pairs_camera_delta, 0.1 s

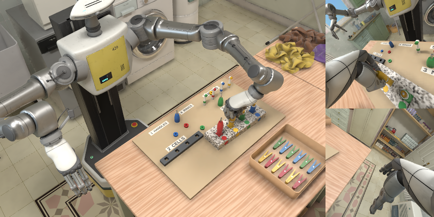R -272 216 953, 6 68 74, 58 58 -58, 104, tips 9 -10 133, 25 112 135, 7 113 135, -11 113 131. L 299 31 1253, 3 66 75, 98 -15 10, 11, tips 15 -31 134, 16 -68 135, 7 -48 67, -11 -47 60. Base. Camera 1076, -6 -68 -73

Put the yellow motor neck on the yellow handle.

R: position x=+0 y=-1 z=+0 rotation rx=-0.1 ry=+0.0 rz=+0.0 | L: position x=+0 y=+4 z=+5 rotation rx=-0.1 ry=+0.0 rz=+0.0 grip=-11 thumb thumb_x=+1 thumb_y=-13 thumb_z=-3 index index_x=+2 index_y=+12 index_z=-4 middle middle_x=+0 middle_y=+0 middle_z=+0 ring ring_x=+0 ring_y=+1 ring_z=+0 | base forward=+0 left=+0 turn_left=+0.0
